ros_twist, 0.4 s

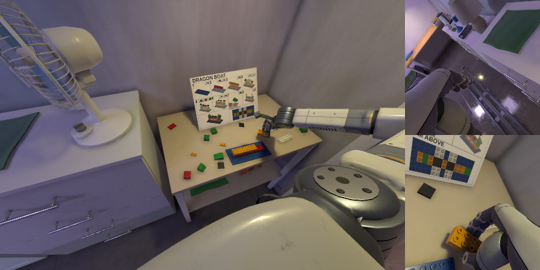R 392 -587 57, 0 0 -100, 67 -74 0, 26, tips 15 25 124, 24 66 125, 6 66 125, -10 42 56, -22 41 51. L 323 242 522, -5 4 -100, -45 -89 -2, 96, tips 15 12 123, 21 -106 124, 4 -106 125, -13 -107 122, -28 -104 102. Base. Head -29 48. Camera 119 -38 600, 58 -33 -74, -49 -87 0

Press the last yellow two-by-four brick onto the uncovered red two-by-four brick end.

right_twist: {linear: {x: -0.059, y: 0.072, z: 0.010}, angular: {x: 0.00, y: 0.01, z: 0.72}}
right_gripper: {position: 0.011}
right_thumb: {thumb_x: 0.000, thumb_y: 0.000, thumb_z: 0.000}
right_index: {index_x: 0.000, index_y: 0.000, index_z: 0.000}
right_middle: {middle_x: 0.000, middle_y: 0.000, middle_z: 0.000}
right_ring: {ring_x: 0.000, ring_y: 0.000, ring_z: 0.000}
right_little: {little_x: 0.000, little_y: 0.000, little_z: 0.000}
left_twist: {linear: {x: 0.000, y: 0.000, z: 0.000}, angular: {x: 0.00, y: 0.00, z: 0.00}}
left_gripper: {position: 0.096}
left_thumb: {thumb_x: 0.000, thumb_y: 0.000, thumb_z: 0.000}
left_index: {index_x: 0.000, index_y: 0.000, index_z: 0.000}
left_middle: {middle_x: 0.000, middle_y: 0.000, middle_z: 0.000}
left_ring: {ring_x: 0.000, ring_y: 0.000, ring_z: 0.000}
left_little: {little_x: 0.000, little_y: 0.000, little_z: 0.000}
cmd_vel: {linear: {x: 0.000, y: 0.000}, angular: {z: 0.000}}
head: {pan: 0.00, tilt: 0.00}
